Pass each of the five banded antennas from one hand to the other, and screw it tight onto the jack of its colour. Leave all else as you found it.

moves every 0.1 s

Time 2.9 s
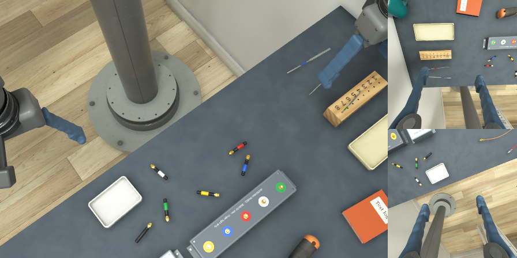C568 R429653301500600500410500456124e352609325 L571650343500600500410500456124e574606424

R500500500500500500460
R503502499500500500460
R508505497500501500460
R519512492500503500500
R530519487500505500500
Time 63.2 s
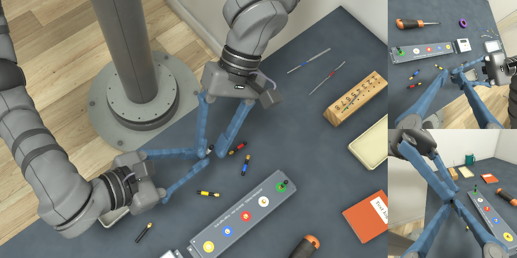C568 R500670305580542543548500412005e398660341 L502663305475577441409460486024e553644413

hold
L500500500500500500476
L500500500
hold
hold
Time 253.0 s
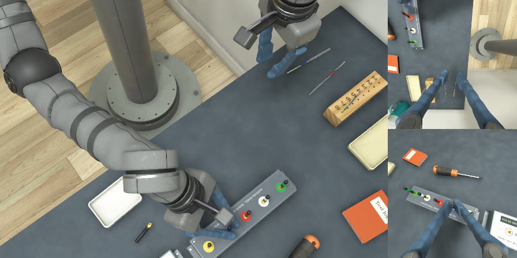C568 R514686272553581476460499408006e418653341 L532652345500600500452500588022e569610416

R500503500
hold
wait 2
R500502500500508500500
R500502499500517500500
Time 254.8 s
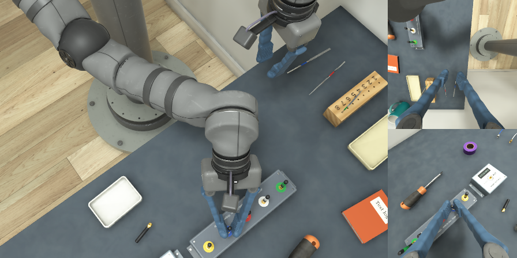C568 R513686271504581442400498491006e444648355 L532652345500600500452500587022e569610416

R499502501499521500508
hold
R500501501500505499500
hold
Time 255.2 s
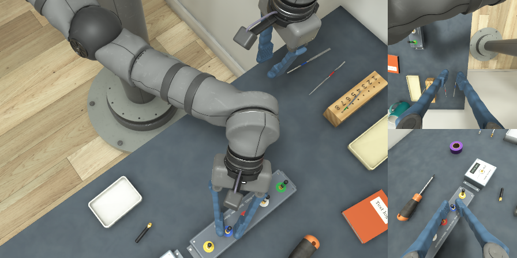C568 R513687271490581442401498514016e450641356 L532652345500600500452500588022e569610416

hold
R500500500
hold
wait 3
R500503499510500498500
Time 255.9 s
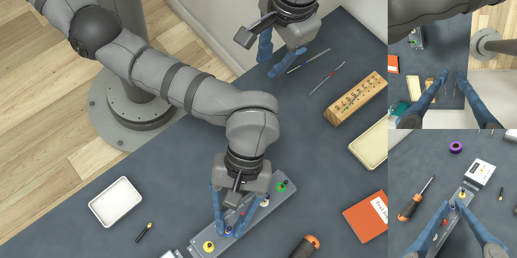C568 R513687272491581442401499515014e450641356 L532652345500600500452500588022e569610416

R500505500520498496500
R501504500524490496500
R502503502523480498500
R502502503522468500500
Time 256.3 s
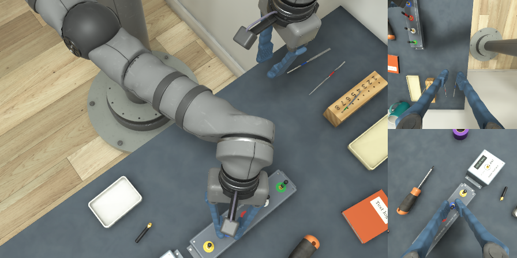C568 R513688272498593462400499503014e451633351 L532652345500600500452500588022e569610416

R502501503520460501500
R501500502517455501500
R501500502512453500500
R500500502507456501500
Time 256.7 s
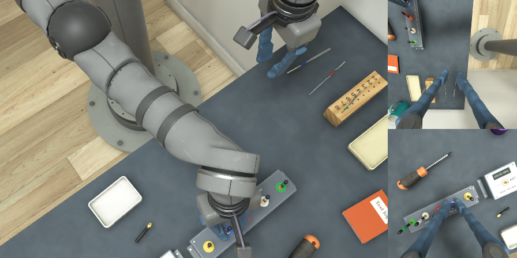C568 R513688272509597479407500463014e448625345 L532652345500600500452500588022e569610416

R499500501502459502500
R500499501498458504500
R500500501496453506500
R500501500493443508500
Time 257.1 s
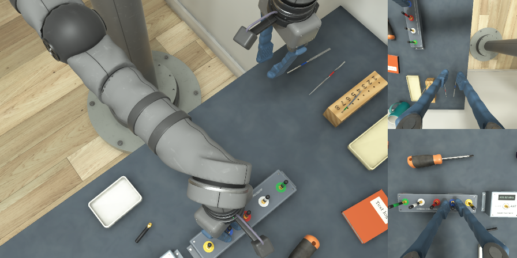C568 R513688273514598485438497421014e447624343 L532652345500600500452500587022e569610416

R500500500491434510500
R499500500490428511500
R500500500490425511500
R500500500490424512500
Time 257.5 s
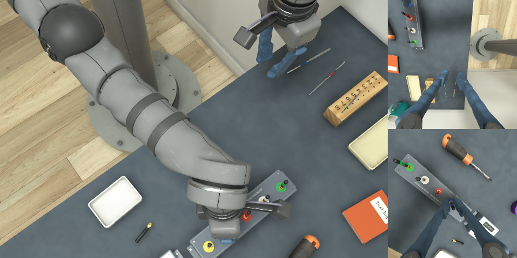C568 R513688273514598486510484402014e446624342 L532652345500600500452500588022e569610416

R500500500489423511500
R500500500489423511500
R500500500489423511500
R500500500489423512500
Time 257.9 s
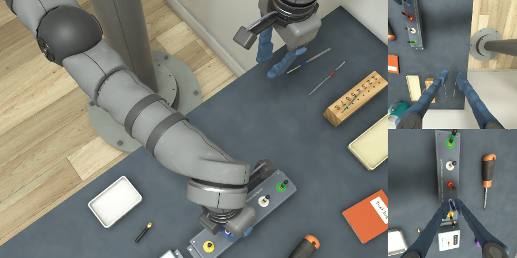C568 R513688273514598485580480443014e445624341 L532652345500600500452500588022e569610416

R500500500489423512500
R500500500490423512500
R500500500490424511500
R500500500490424511500
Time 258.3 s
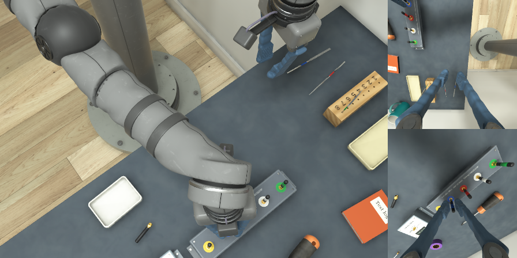C568 R513688273513598485597490521014e445623341 L532652345500600500452500588022e569610416

R500500500490424511500
R500500500490430510500
R500500500492439509486
R500500500494458506500
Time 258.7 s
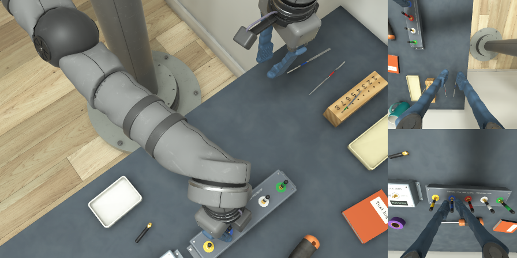C568 R513689273513598485558504581014e444624340 L532652345500600500452500588022e569610416

hold
hold
hold
hold
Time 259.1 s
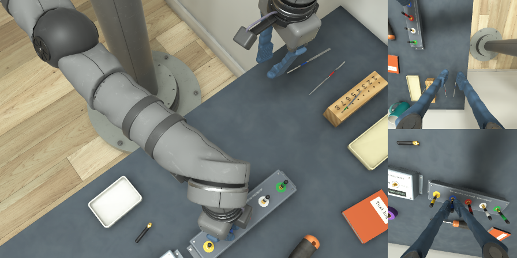C568 R513689273513598485547507588006e444624340 L532652345500600500452500588022e569610416

R500500500501502500500
R500500500502515498500
R501500500504531495500
R501500500506548493500
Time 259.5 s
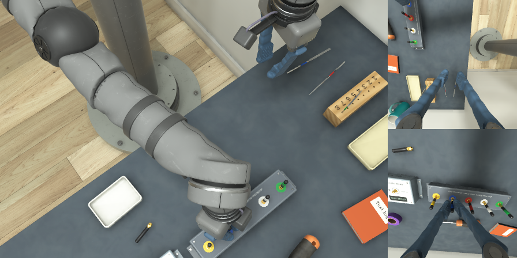C568 R513689272513598485562503578006e444623340 L532652345500600500452500588022e569610416

R501500500508560491500
R500500500510568490500
R500500500510571489500
R500500500510573489500
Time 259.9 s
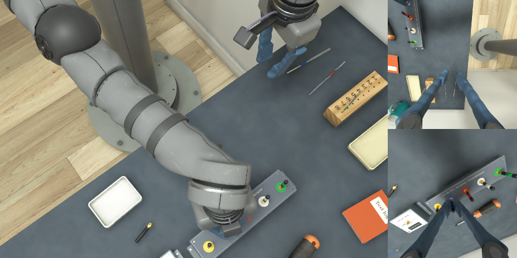C568 R513689272513598486598490519006e445623341 L532652345500600500452500587022e569610416

R501500500510573489500
R501500500510573489500e499502500
R501500500510573489500
R500500500510573489500
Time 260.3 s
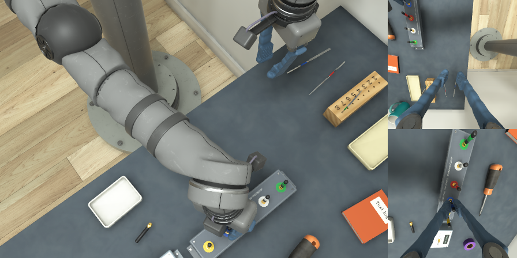C568 R513689273513598486581481444007e446623341 L532652345500600500452500588022e569610416

R500500500510573488500
R500500500510573488500
R500500500509573489500
R500500500510573489500
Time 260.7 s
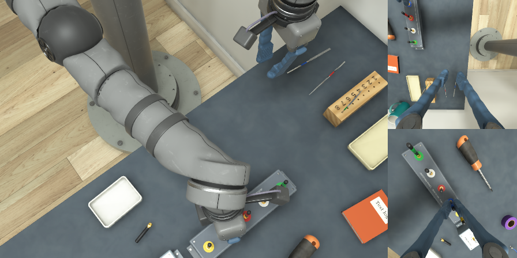C568 R513689273514598485516483403007e445624342 L532652345500600500452500588022e569610416

R500500500510573490500
R500500500510573489500
R500500500510573489500
R500500500510574489500
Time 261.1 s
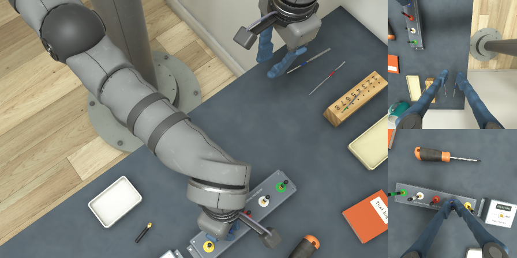C568 R513689272514598485441496419006e446624343 L532652345500600500452500588022e569610416

R500500501510574489500
R500500501510573489500
R500500501510573489500
R500500501510573489500
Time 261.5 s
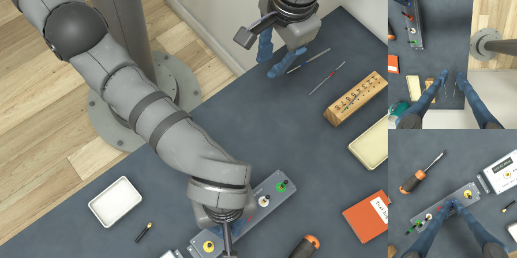C568 R513689272513598485402511484006e447625344 L532652345500600500452500588022e569610416

R501500501511573489500
R501500501510573488500
R501500500510573488500
R501500500510573488500
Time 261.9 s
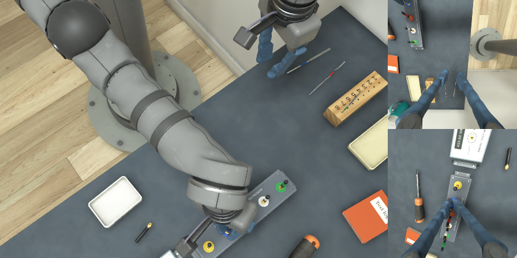C568 R513689272513598485421519559007e449624344 L532652345500600500452500588022e569610416

R501500500510572489500
R501500500509567490500
R501500500508558491510
R500500500505540494507
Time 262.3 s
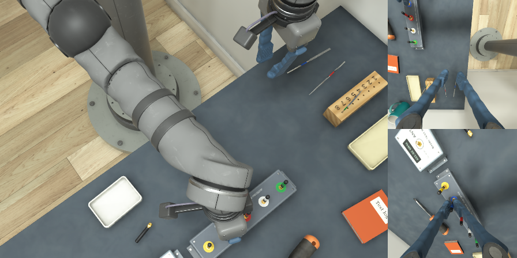C568 R513689273513598486480517597007e449623345 L532652345500600500452500588022e569610416

hold
hold
R500500500500503499500
hold
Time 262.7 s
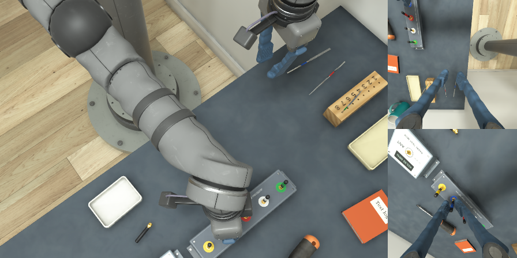C568 R513689273513598486493516599014e450623345 L532652345500600500452500587022e569610416

hold
R500500500
hold
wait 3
R500500500498485503500
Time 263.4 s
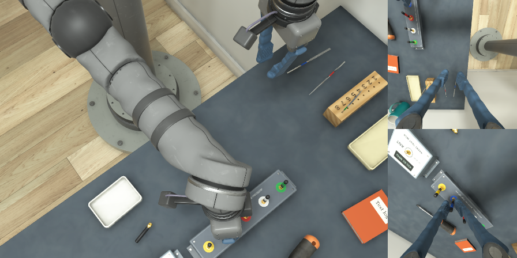C568 R513689273514598485493516598014e450624346 L532652345500600500452500588022e569610416

R500500500496469505500e496499496
R500500500493450508500
R499500500492439509500
R500500500491432510500
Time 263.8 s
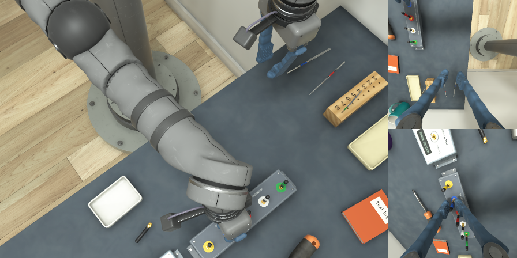C568 R513688273513598485445520581014e449624344 L532652345500600500452500588022e569610416

R500500500490429510500
R500500500490427511500
R500500500490427511500
R500500500490427511500
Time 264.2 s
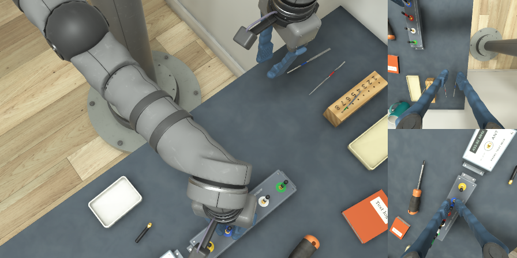C568 R513688273513598485403516517014e448625344 L532652345500600500452500588022e569610416

R500500500490427511500
R500500500491427511500
R500500500490427511500
R500499500490427511500
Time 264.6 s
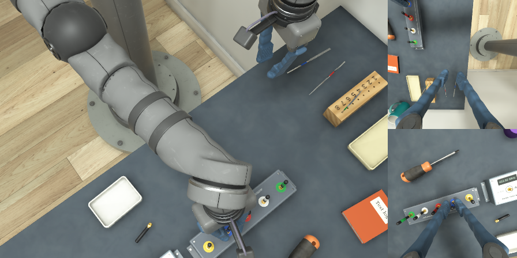C568 R513688273513598485413505451014e447624343 L532652345500600500452500588022e569610416

R500500500490427511500
R500500500490427511500
R500500500490427511500
R500501500490427511500
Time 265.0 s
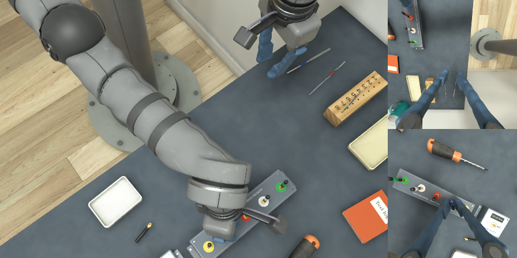C568 R513688273514598485482488402014e446624342 L532652345500600500452500588022e569610416

R500501500490427511500
R500500500490427511500
R500500500490427511500
R500500500490427511500
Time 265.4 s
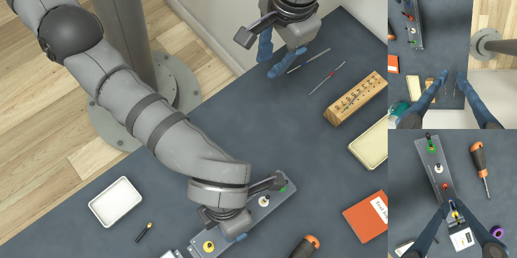C568 R513688273513598485557480420014e446624342 L532652345500600500452500588022e569610416

R500500500490427511500
R500500500490427511500
R500500500490427511500
R500500500490427511500
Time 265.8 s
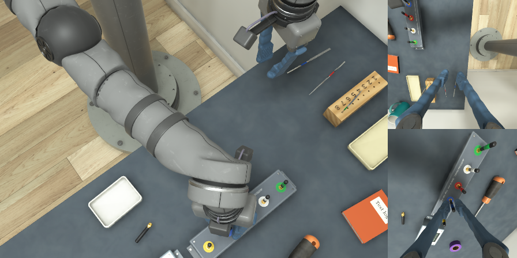C568 R513689273513598485598485486014e445624341 L532652345500600500452500588022e569610416

R500500500490426511500
R500499499490426511500
R500499500490428511500
R500500500491434510500
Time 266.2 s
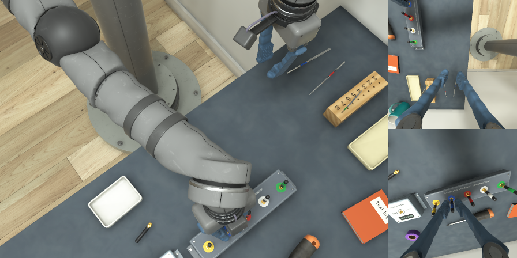C568 R513688273513598485580498560014e445623341 L532652345500600500452500588022e569610416

R500500500492442508486
R500501500495460506500
R500500499497477503500
hold
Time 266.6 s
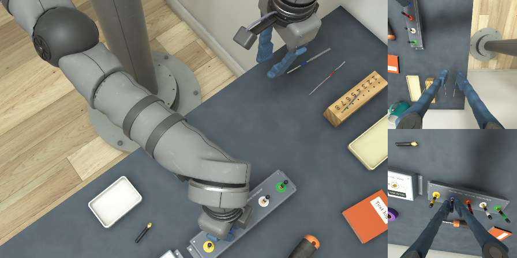C568 R513689272513598485548507588007e444623340 L532652345500600500452500588022e569610416

hold
hold
R500500500501503500500
R500500500502516498500
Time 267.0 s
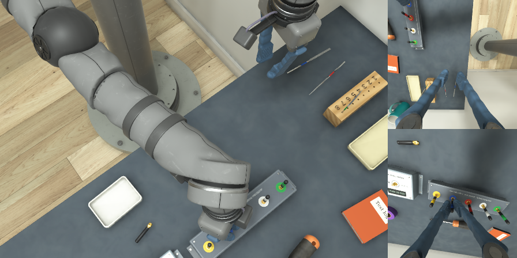C568 R513689272513598485547507588006e444623340 L532652345500600500452500588022e569610416

R500500500505532495500
R500500500507550492500
R500500501509563490500
R500500501510571489500
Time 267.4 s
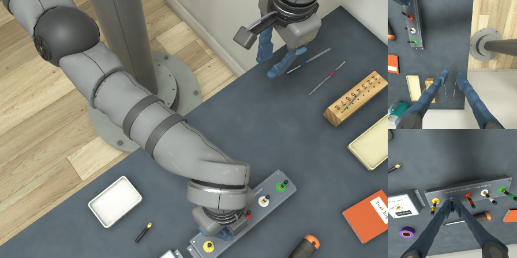C568 R513689272514598486585496553006e444623340 L532652345500600500452500588022e569610416

R500500501510574489500
R500500500510575489500e501499500
R501500500511576489500
R501500500511576489500
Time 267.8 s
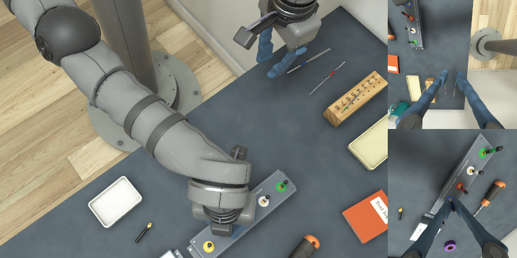C568 R513689272513598485598485486006e445623341 L532652345500600500452500588022e569610416

R501500500511576488500
R501500500510576488500
R500500500510576488500
R500500500510576488500
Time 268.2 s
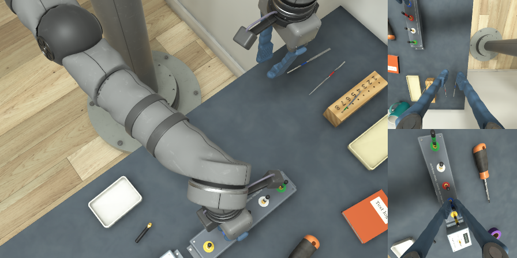C568 R513689273513598485545481413006e445623341 L532652345500600500452500588022e569610416

R500499500510576488500
R500499500510576489500
R500499500511576489500
R500499500511576489500
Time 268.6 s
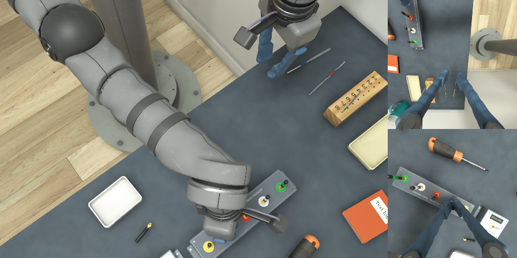C568 R513689272513598486466491406006e446624342 L532652345500600500452500587022e569610416

R500499500510576489500
R500500500510575489500
R500500500510575489500
R500500500510576488500
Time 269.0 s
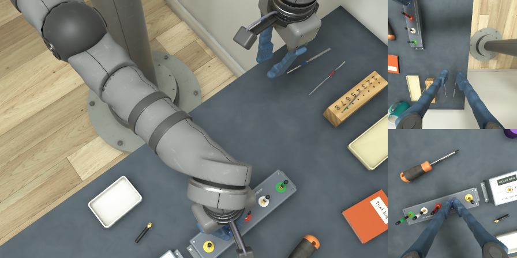C568 R513689272513598485409506460006e447624343 L532652345500600500452500588022e569610416

R500500501511576488500
R501500501510576488500
R501500501510575488500
R501500500510569489500
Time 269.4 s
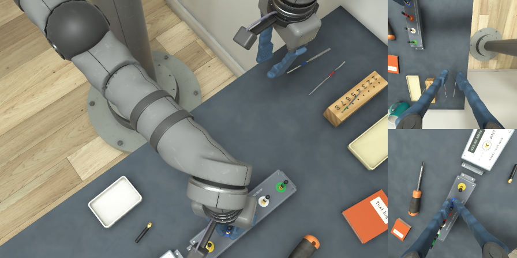C568 R513689272513598485410518539007e448624344 L532652345500600500452500588022e569610416

R501500500508560490510
R501500500506541493507
R501500500503524496500
R500500500
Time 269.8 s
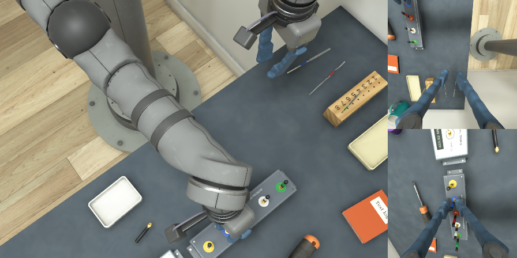C568 R513688273514598485435520574017e449624345 L532652345500600500452500587022e569610416

hold
hold
hold
hold
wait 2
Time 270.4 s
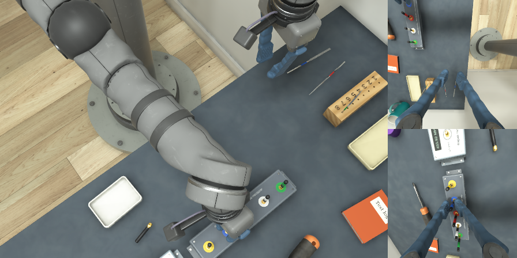C568 R513689273514598485438520576014e449625345 L532652345500600500452500587022e569610416

R500500500498484503500
R500500500496467505500
R500500500493448508500
R500500500491436509500e495501495
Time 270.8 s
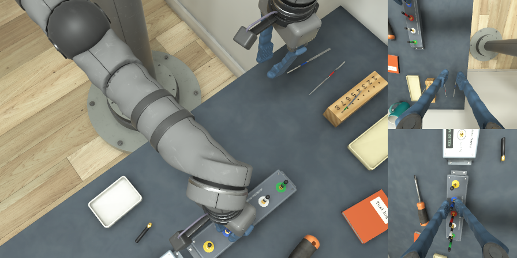C568 R513689273513598485420519556014e449624344 L532652345500600500452500587022e569610416

R500500500490429510500
R499500500490426511500
R499500500490425511500
R500500500490424512500
